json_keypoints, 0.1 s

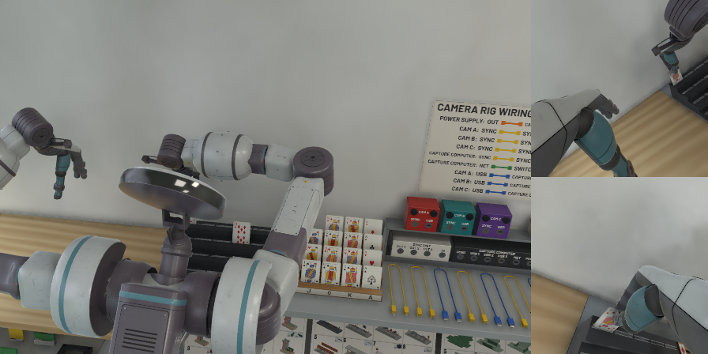R 710 150 172, -5 -7 -100, 99 -15 -4, 0, tips 21 48 153, 25 64 155, 9 55 90. L 490 450 305, 0 0 -100, -100 0 0, 119, tips 21 14 152, 30 -130 154, 6 -130 154. Camera -953 -417 1117, 88 16 -44, 20 -98 4
{"right": {"points": [715.6, 157.5, 291.3, 700.2, 151.1, 172.0, 720.0, 148.1, 171.3], "thumb": [21.2, 47.7, 153.2], "index": [25.2, 64.4, 155.0], "middle": [8.9, 54.5, 90.2]}, "left": {"points": [490.0, 450.3, 424.5, 420.4, 450.2, 304.6, 559.4, 450.3, 304.5], "thumb": [21.4, 13.5, 151.9], "index": [29.9, -129.6, 153.6], "middle": [5.8, -130.1, 154.5]}}

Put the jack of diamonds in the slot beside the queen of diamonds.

{"right": {"points": [723.5, 156.5, 316.3, 708.2, 150.1, 197.0, 727.9, 147.1, 196.3], "thumb": [21.5, 52.4, 152.4], "index": [25.8, 60.2, 153.5], "middle": [8.9, 54.5, 87.2]}, "left": {"points": [489.8, 450.2, 424.6, 420.2, 450.1, 304.7, 559.2, 450.3, 304.6]}}
